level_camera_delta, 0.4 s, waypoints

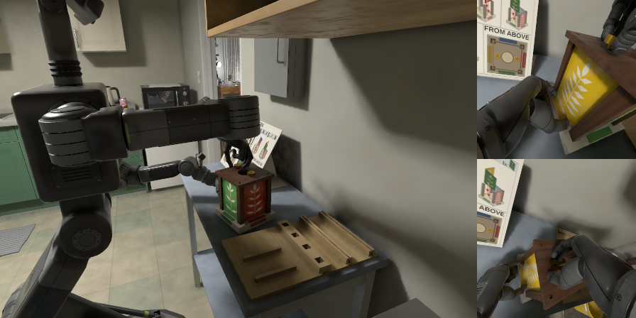R -12 346 884, 0 100 0, 100 0 -8, 30, tips 14 24 124, 24 70 125, 6 70 125, -10 40 61, -22 40 55. L -31 503 915, 44 64 -63, -82 1 -57, 38, tips 17 -10 124, 16 -83 126, 6 -44 73, -10 -40 65, -21 -39 58. Base. Camera 540, -1 35 94, 100 2 0

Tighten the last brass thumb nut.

R500500499500400501501t500500500i500500500m500500501r500499504l501498503 L499504499500500501502t498501500i499499500m500500499r500500500l500500500 B500500500
